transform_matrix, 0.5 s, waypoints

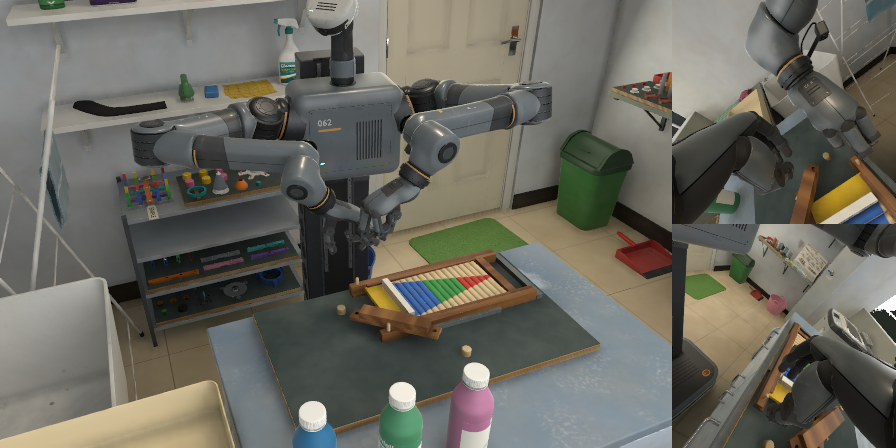R 401 -82 1031, 1 0 -100, -14 99 0, 47, tips 17 15 124, 26 79 125, 6 79 125, -13 40 66. L 507 -37 1111, -1 -2 -100, -15 99 -2, 5, tips 18 -39 120, 25 -62 123, 6 -60 122, -14 -42 57. Base. Camera 1466 -337 1748, -84 18 -52, 23 97 -2
right matrix: -0.990 -0.144 0.006 0.401 -0.144 0.990 0.005 -0.082 -0.007 0.004 -1.000 1.031; gripper: 0.047; thumb: 0.017 0.015 0.124; index: 0.026 0.079 0.125; middle: 0.006 0.079 0.125; ring: -0.013 0.040 0.066
left matrix: -0.989 -0.149 -0.009 0.507 -0.148 0.989 -0.024 -0.037 0.012 -0.023 -1.000 1.111; gripper: 0.005; thumb: 0.018 -0.039 0.120; index: 0.025 -0.062 0.123; middle: 0.006 -0.060 0.122; ring: -0.014 -0.042 0.057
base: 0.000 0.000 0.000

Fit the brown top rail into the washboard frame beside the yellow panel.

right matrix: -0.990 -0.144 0.006 0.401 -0.144 0.990 0.005 -0.082 -0.006 0.005 -1.000 1.030; gripper: 0.048; thumb: 0.017 0.015 0.123; index: 0.026 0.078 0.125; middle: 0.006 0.079 0.124
left matrix: -0.975 -0.215 -0.049 0.532 -0.208 0.972 -0.112 -0.041 0.071 -0.099 -0.993 1.095; gripper: 0.001; thumb: 0.017 -0.039 0.124; index: 0.025 -0.057 0.125; middle: 0.006 -0.053 0.125; ring: -0.014 -0.040 0.067
